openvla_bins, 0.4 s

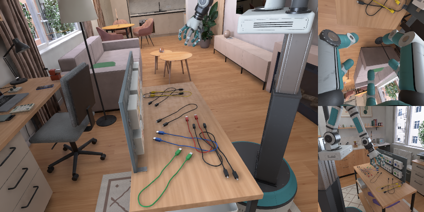R 188 -428 1267, -31 68 66, -76 -60 26, 83, tips 0 -51 146, 46 -15 147, 29 39 147, -29 40 147, -46 -15 147. Base. Camera 1410, -9 -87 -48

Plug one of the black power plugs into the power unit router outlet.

116 182 130 103 176 196 137 128 128 128 128 128 128 128 128 128 128 128 128 128 128 128 128 128 128
